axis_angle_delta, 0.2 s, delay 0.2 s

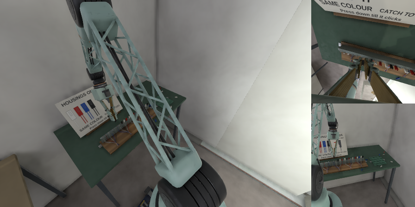R 690 -141 141, -42 10 -90, 6 -99 -14, 10. Camera 35 146 820, 49 -58 -64, -76 -64 0

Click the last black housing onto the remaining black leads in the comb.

position: -1.1 4.0 -1.2; rotation: -0.62 0.76 -0.21 13.0; gripper: 0.0
